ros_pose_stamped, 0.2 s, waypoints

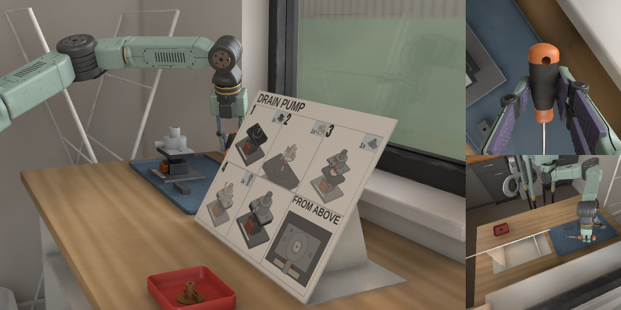R 850 -98 103, 25 23 -94, 68 -73 0, 32. Base. Camera -20 -1272 403, 58 78 -22, 80 -60 0
pose: {position: {x: 0.8499, y: -0.0977, z: 0.1029}, orientation: {x: -0.916, y: -0.362, z: -0.163, w: 0.063}}
gripper: {position: 0.0318}
base: {forward: 0.0000, left: 0.0000, turn_left: 0.000}

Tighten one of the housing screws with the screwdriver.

pose: {position: {x: 0.8374, y: -0.1128, z: 0.1164}, orientation: {x: -0.944, y: -0.237, z: -0.224, w: 0.054}}
gripper: {position: 0.0000}
base: {forward: 0.0005, left: 0.0003, turn_left: 0.000}
